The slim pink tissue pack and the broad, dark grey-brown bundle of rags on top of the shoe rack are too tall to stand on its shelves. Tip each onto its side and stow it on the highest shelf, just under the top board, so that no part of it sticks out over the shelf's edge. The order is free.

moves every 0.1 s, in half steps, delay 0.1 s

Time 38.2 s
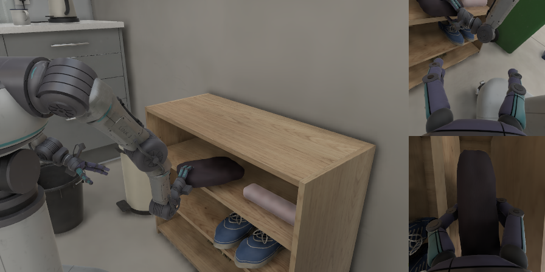C523 R485627471544488589485401494033t500474595i508519596m492518596e460580415 L416617452588542478484481403083t500550596i508451597m492451597e345554455

R500500500
hold
R500498500501500497500
R500498500
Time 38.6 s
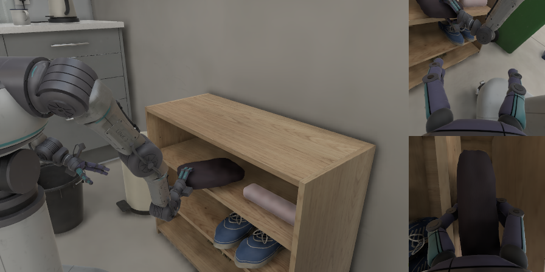C523 R485628471544488589485401494033t500474595i508519596m492518596e458581414 L416617452588542478484481403083t500550596i508451597m492451597e345554455

hold
Rt500519495i500486496m500488496
Rt500507499i500495499m500496499
Rt500499500i500501500m500501500
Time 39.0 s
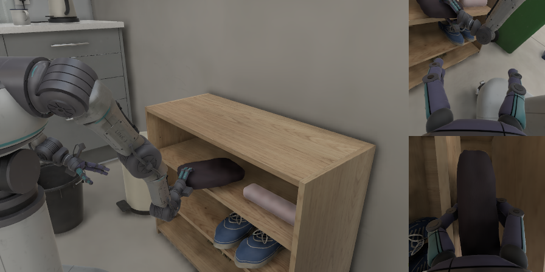C523 R485628471544488589485401494033t500474595i508519596m492518596e457582414 L416617452588542478484481403083t500550596i508451597m492451597e345554455

hold
Rt500501500i500501500m500501500
Rt500501500m500501500
R500500500500500500500t500499500i500503500m500503500
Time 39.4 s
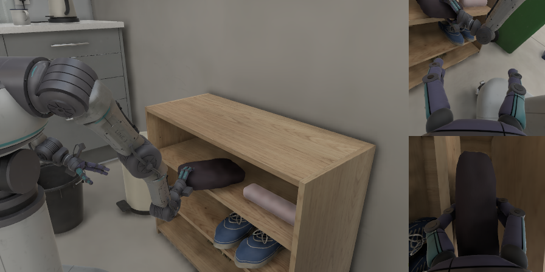C523 R485628471544487589485401494040t500469595i508521597m492520596e457582414 L416617452588542478484481403083t500550596i508451597m492451597e345554455

Rt500497500i500509500m500510500
R500498500t500493500i500514499m500513500
Rt500489500i500514500m500515500
Rt500487499i500513500m500514500
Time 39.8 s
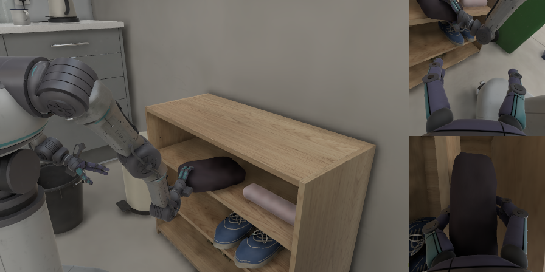C523 R485628471544487589485401494052t500465595i508528597m492527597e457582414 L416617452588542478484481403083t500550596i508451597m492451597e345554455

Rt500487499i500512500m500513500
Rt500492500i500511500m500512500
Ri500509500m500509500
Rt500500501m500506500
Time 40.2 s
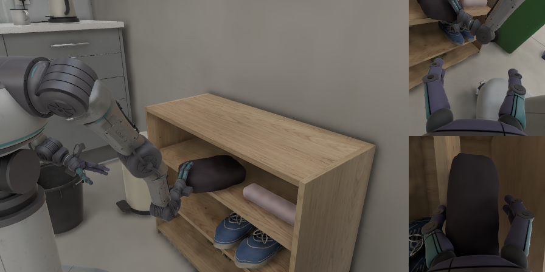C523 R485628471544487589484401494082t500450595i508543597m492543597e457582414 L416617452588542478484481403083t500550596i508451597m492451597e345554455

hold
R497500499
R485500492500502500500
R468498487500506500500
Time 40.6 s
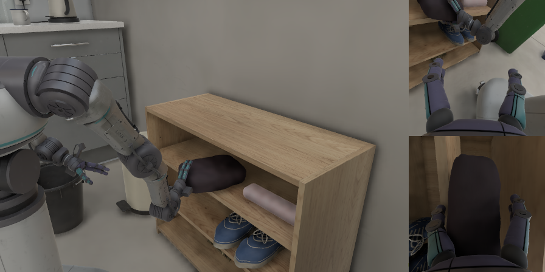C523 R484628470544487589485401494083t500450596i508549597m492549597e457582414 L416617452588542478484481403083t500550596i508451597m492451597e345554455

R453496479500510500500
R441492475500512500500
R439486476500510500500e505490509
R446476478500508500500
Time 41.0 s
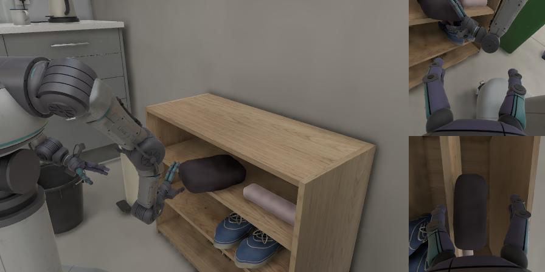C523 R473627466551488585484401495083t500450596i508549597m492549597e459579417 L416617452588542478484481403083t500550596i508451597m492451597e345554455

R470458487500506500500
R497446499
R524462509
R543484515
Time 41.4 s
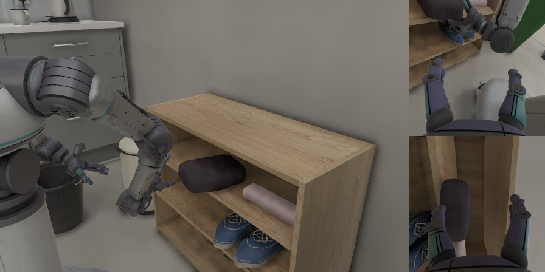C523 R469618464554488583484401496083t500450596i508549597m492549597e465572420 L416617452588542478484481403083t500550596i508451597m492451597e345554455

R550494517
R552498517
R552500517
R552500517
